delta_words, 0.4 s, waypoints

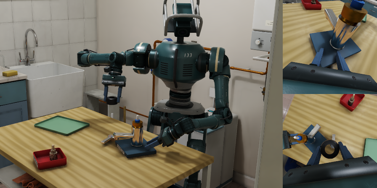R -135 536 1751, -9 90 -42, -98 -1 19, 55. L 47 716 1619, -83 54 15, 18 0 98, 40. Base. Camera 753, 1 28 96, 100 -2 0

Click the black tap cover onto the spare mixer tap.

R right 111 down 10 near 89 ccw 17 close 10 L right 3 down 21 away 1 tipright 3 B500500500
